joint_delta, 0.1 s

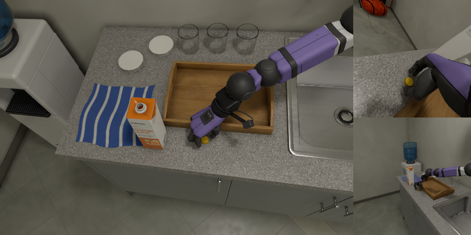R joints -27 5 78 -3 -45 0, 436 253 934, 0 1 -100, 86 50 1, 38, tips 15 21 122, 24 74 123, 6 74 123, -9 31 78, -18 32 70. Torso joints 542. Base. Camera 396 590 1727, 16 -45 -88, -99 -13 -11

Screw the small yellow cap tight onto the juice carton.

R499501494501506500501t501500500i500500500m500501500r500500500l500500500 B500500500
